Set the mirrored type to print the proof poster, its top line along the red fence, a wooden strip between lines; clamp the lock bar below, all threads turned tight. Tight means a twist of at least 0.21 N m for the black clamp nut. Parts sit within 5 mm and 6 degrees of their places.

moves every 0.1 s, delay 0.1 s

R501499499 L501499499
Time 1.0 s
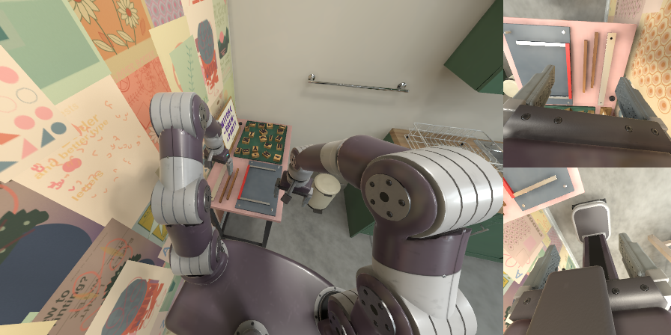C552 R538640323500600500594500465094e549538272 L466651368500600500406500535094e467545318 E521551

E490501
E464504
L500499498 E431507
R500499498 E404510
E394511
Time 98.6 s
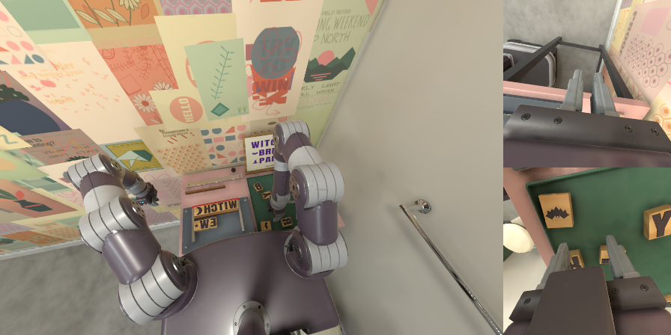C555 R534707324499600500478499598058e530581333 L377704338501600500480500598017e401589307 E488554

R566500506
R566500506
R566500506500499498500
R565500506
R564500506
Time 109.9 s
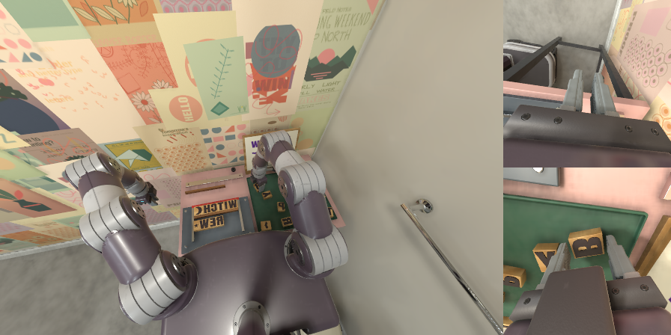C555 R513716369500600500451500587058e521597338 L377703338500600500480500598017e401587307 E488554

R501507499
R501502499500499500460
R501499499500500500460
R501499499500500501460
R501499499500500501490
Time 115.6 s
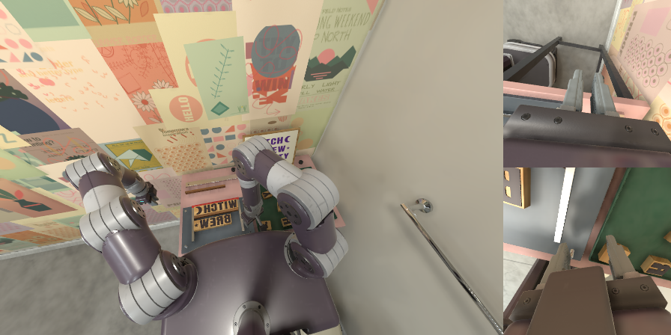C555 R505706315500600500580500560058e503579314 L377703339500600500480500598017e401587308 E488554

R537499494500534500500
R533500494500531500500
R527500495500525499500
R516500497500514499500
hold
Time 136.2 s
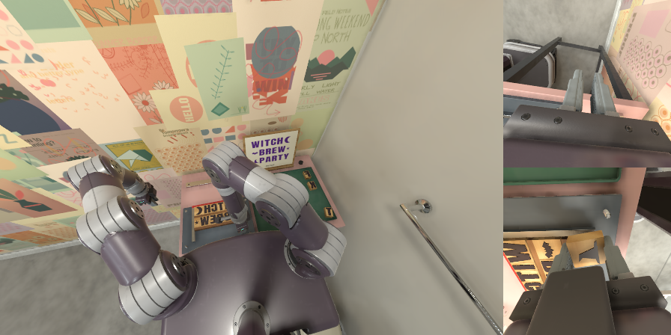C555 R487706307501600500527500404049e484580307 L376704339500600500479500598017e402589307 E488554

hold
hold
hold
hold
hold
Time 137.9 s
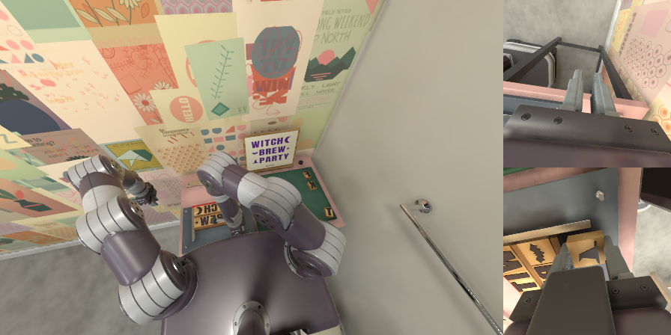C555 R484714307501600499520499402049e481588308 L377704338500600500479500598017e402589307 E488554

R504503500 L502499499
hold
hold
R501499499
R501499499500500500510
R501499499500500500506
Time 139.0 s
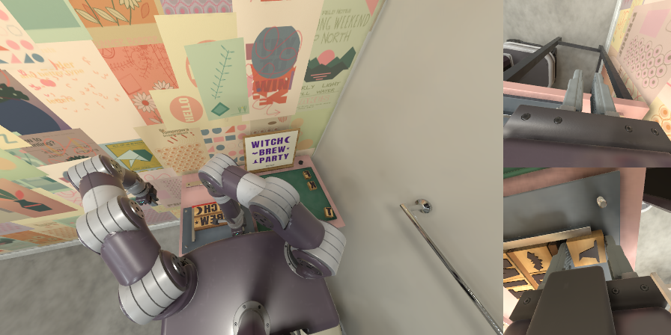C555 R485716307501600499520499402055e481590308 L377704338500600500479500598017e402589307 E488554

R517474508501502500500
R534479517500503500500
R547488524500504500500
R555496528500505500503
R557500529500505499500
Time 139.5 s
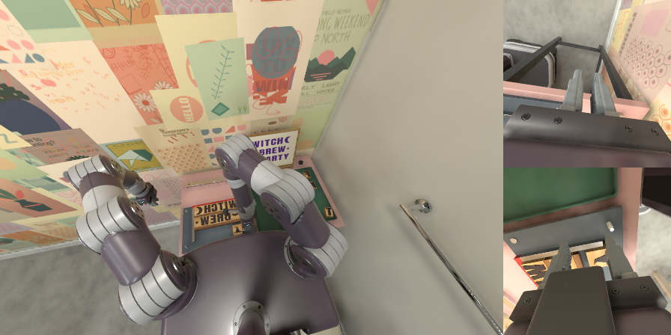C555 R499706315500600499516499401056e492580317 L377704339500600500479500598017e402589307 E488554

R557500528500505499500
R557499528501505499500
R557500528501505499500
R556500528501505499500
R553500527501504499500
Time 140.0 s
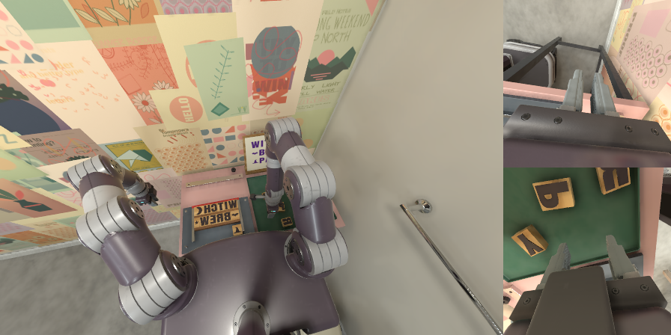C555 R531706331499600499506499400058e530580336 L376704338500600500479500598017e401589306 E488554

R542500521500504498500
R529500514500503498500
R514499507
R505499501
hold
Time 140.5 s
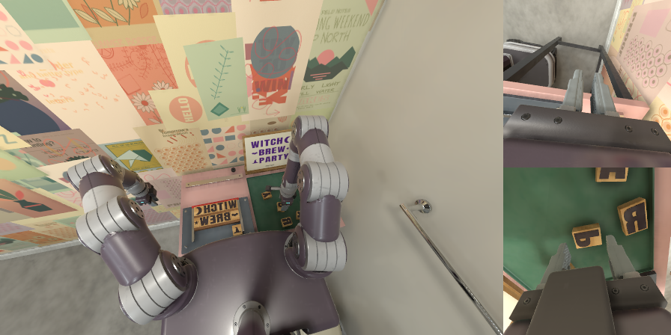C555 R544706338500600499502499400058e543580338 L376704338500600500479500598017e401589306 E488554

hold
R499509499
R497518499
R497522498
R499520499
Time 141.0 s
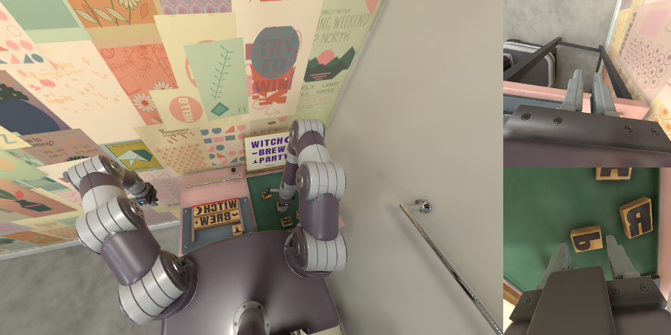C555 R543712337501600499502499400058e542586340 L376704338500600500479500598017e401589306 E488554

R500518499
R501514499
R501508499
R501502499501500501460
R500499500501500500460
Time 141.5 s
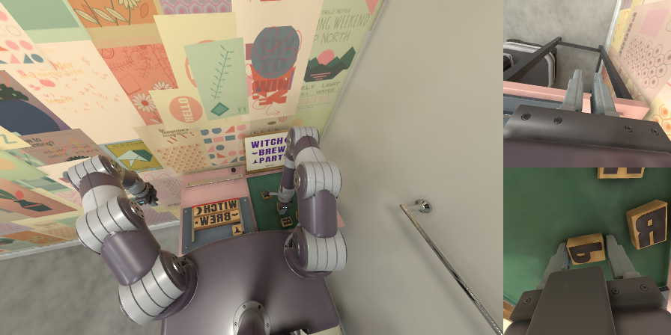C555 R543719337500600499502499400053e542592341 L376704338500600500479500598017e401589306 E488554

R500499499500500500460
R500499499500500500490
R501499499500500500490
R501499499500500500490
hold
hold
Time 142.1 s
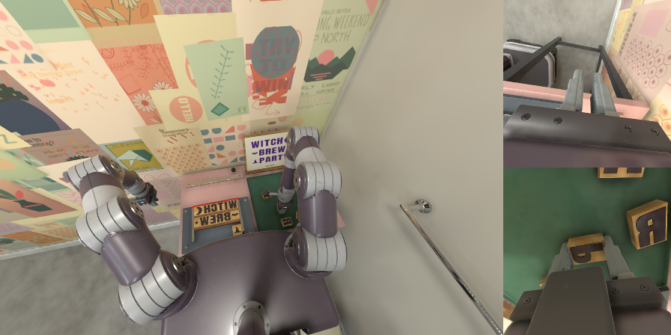C555 R543719337501600499502499400049e542592341 L376704338500600500479500598017e401589306 E488554

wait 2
R501488500
R498476499
R486470492500499500500
R472472484500498500500
R459482478499497500500
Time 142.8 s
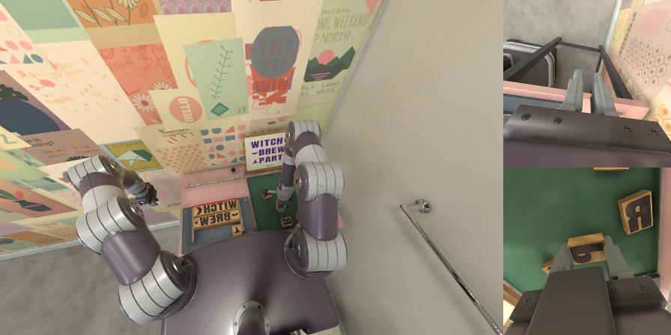C555 R537708335501600500504500400049e535581337 L376704338500600500479500598017e401589306 E488554

R449493474499496501500
R445499472500496501500
R445500471500496501500
R446499472499495502500
R446499471499495502500
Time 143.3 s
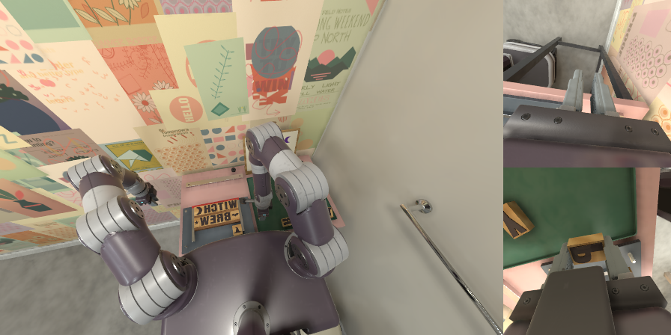C555 R512706323502600500510500400049e511580329 L376704338500600500479500598017e402589306 E488554

R446500471499496501500
R446500471499496501500
R446499473499496501500
R450499474500496501500
R461500479500497501500
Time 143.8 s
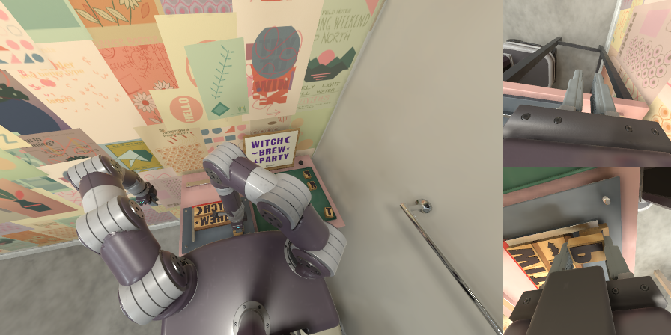C555 R483706309501600500517499402049e486580309 L377704338500600500479500598017e402589307 E488554

R474500485
R486499494500499501500
R496499498
hold
hold
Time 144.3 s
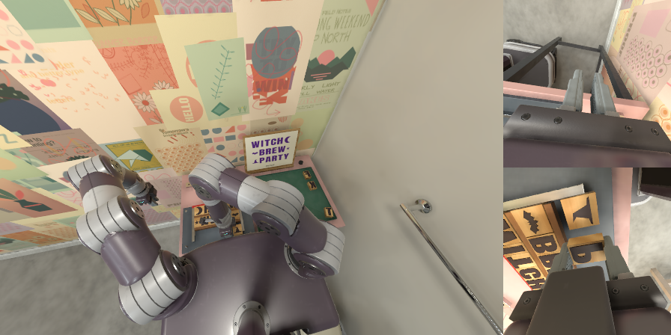C555 R474706304501600500520500402049e480580300 L377704339500600500479500598017e402589307 E488554

R500506499
R500513500500499500500
R501518500
R501519500
R503515500
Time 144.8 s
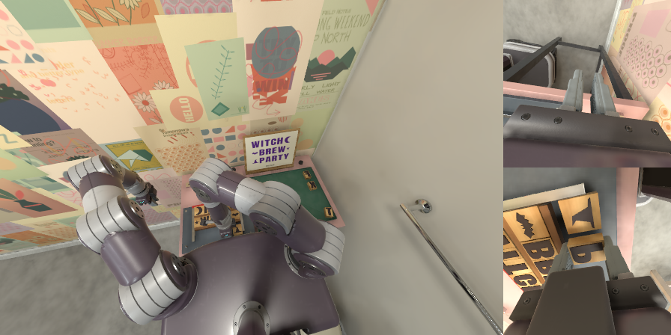C555 R473712305501600500521500402049e478585301 L377704338500600500479500598017e402589307 E488554

R505509500
hold
hold
R501499499
hold
R501500499500500500510
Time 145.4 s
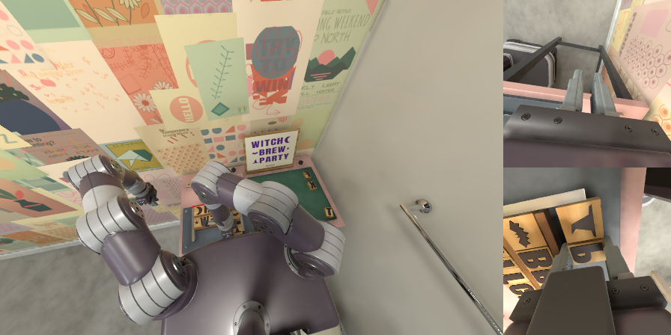C555 R474716305501600500521500402049e478590302 L377704338500600500479500598017e402589307 E488554

R501499499500500500506
R501497499
R501486500
R505476500500499500500
R522476504500493500500
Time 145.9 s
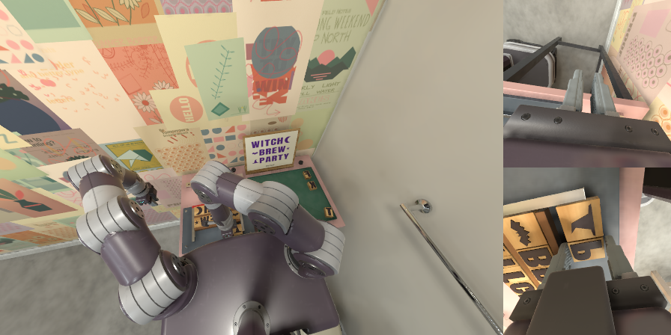C555 R474714305501600500521500402055e478587301 L377704338500600500479500598017e402589307 E488554

R542483509500485500503
R557491513500480500500e526492533 Le500501499
R563496514500478500500
R564499513500477499500
R565500513501477499500
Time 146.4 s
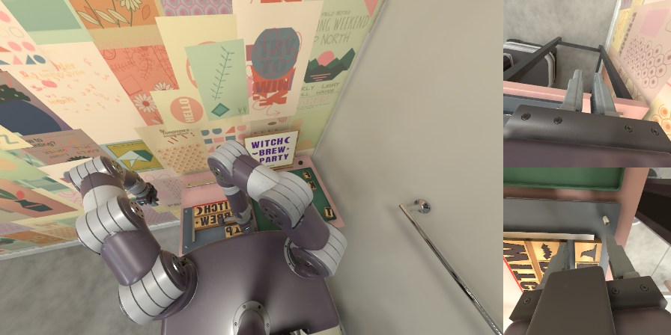C555 R495707310500600499546500411058e490581314 L377705339500600500479500598017e402590307 E488554

R565500513501477499500
R565500513501477499500
R565500513501477499500
R565499513500477498500
R565499513500477498500
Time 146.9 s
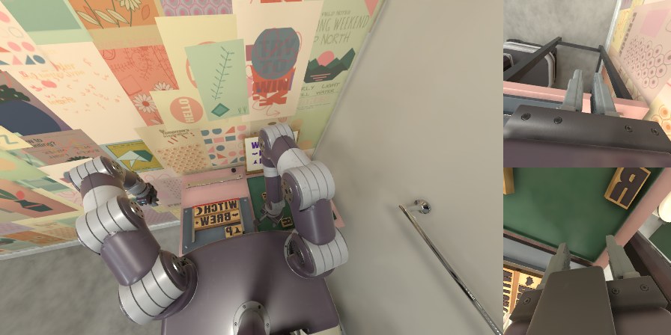C555 R528707317499600500578501437058e524583333 L377705338500600500479500598017e402590306 E488554

R564500513501477498500
R563500512501477499500
R560500512500479498500
R549500510500483498500
R534499507500488498500
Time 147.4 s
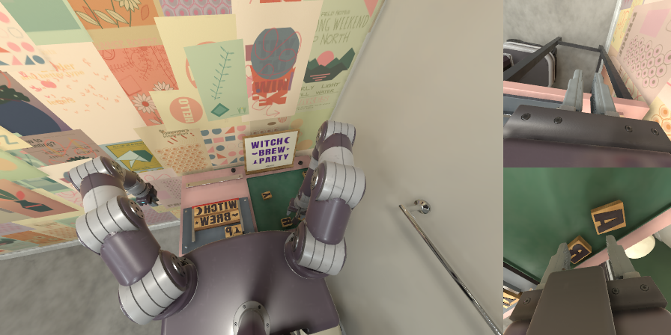C555 R563707324499600500597501477058e568581332 L376705338500600500479500598017e401590306 E488554

R517499503500494499500
R505499501500498499500
hold
hold
R500509498
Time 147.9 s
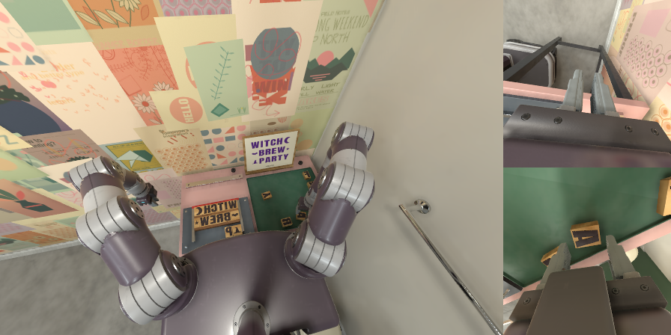C555 R569707325500600500599500485058e571581330 L376705338500600500479500598017e401590306 E488554

R500518498
R500521499
R500520500
R500518499
R500514498
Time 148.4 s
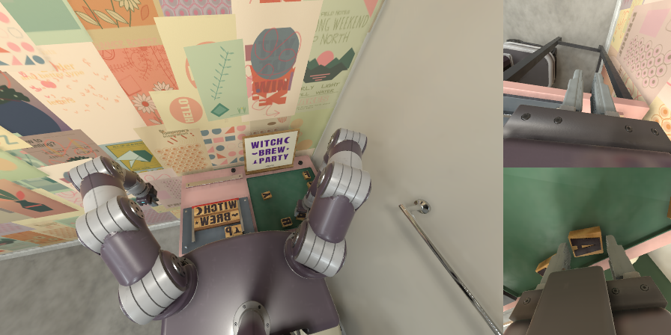C555 R569716325500600500599500485058e572589333 L376705338500600500479500598017e401590306 E488554

R500507498 L500499499
R500502499500500500460
R500500499500500500460
R500499499501500500490
R500499499501500500490
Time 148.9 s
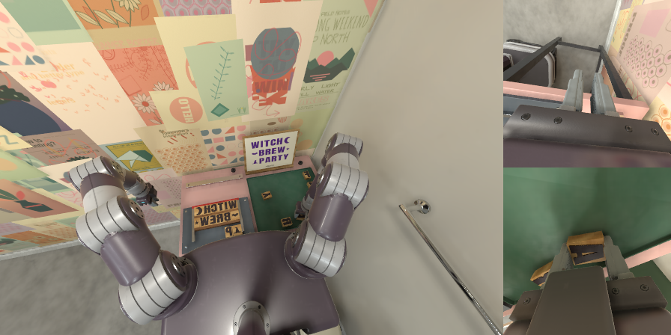C555 R569720325500600500599500485049e572594333 L376705338500600500479500598017e401590306 E488554

R500499500500500500490
hold
hold
hold
R500487499
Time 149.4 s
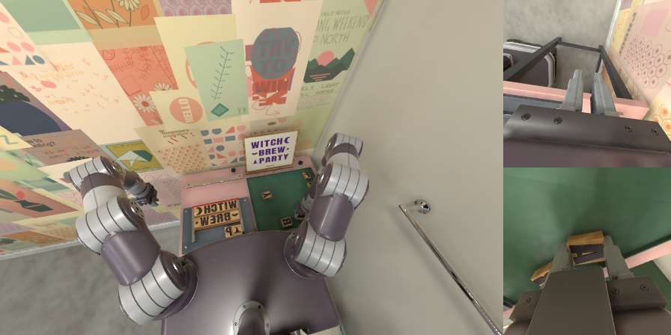C555 R569720325500600500599500485049e572594333 L376705338500600500479500598017e401590306 E488554

R498475498500498500500
R484470495500491500500
R466473491500482500500
R450483488500474500500
R442493487500470501500
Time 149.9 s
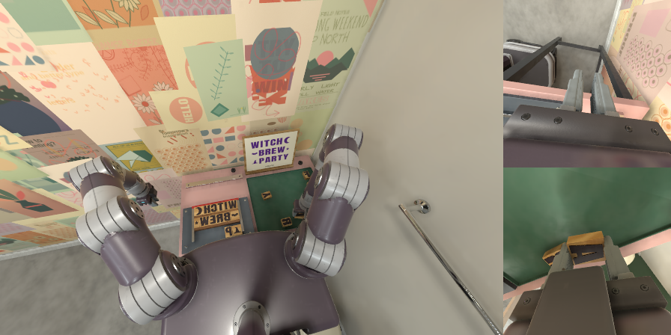C555 R559708323501600501600499503049e558582334 L376705338500600500479500598017e401590306 E488554

R438498485499468501500
R438500484499467501500
R438500484500467502500
R438499484500467502500
R438499485500467502500
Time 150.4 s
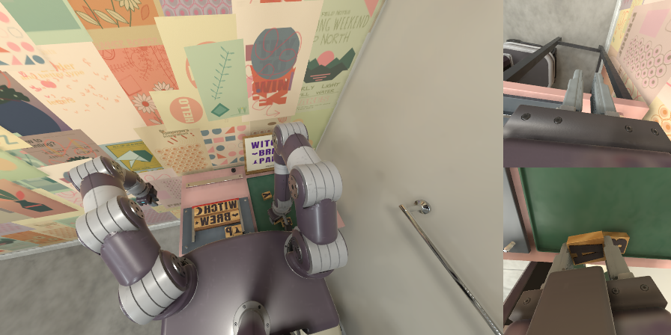C555 R531707317502600501585498552049e525583333 L376705338500600500479500598017e401590306 E488554

R438500485499467502500
R438500485499467501500
R438500485499467501500
R439500485499467501500
R439499485499467501500
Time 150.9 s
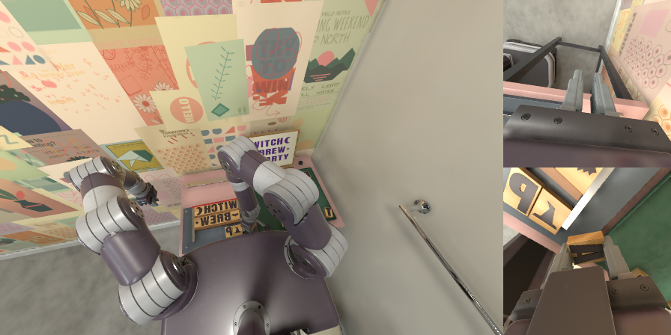C555 R498707310501600501541499591049e492581314 L377705338500600500479500598017e402590306 E488554

R439499486499467501500
R442499486499469501500
R455499489500475501500
R469499493501483501500
R484499495500491501500
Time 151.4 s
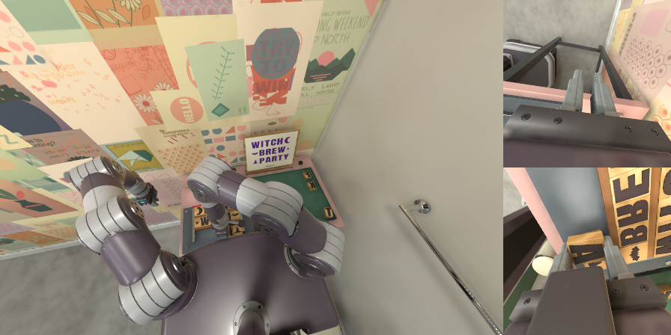C555 R467707303500600500485500599049e478582297 L377705339500600500479500598017e402590307 E488554

hold
hold
hold
hold
R501507500
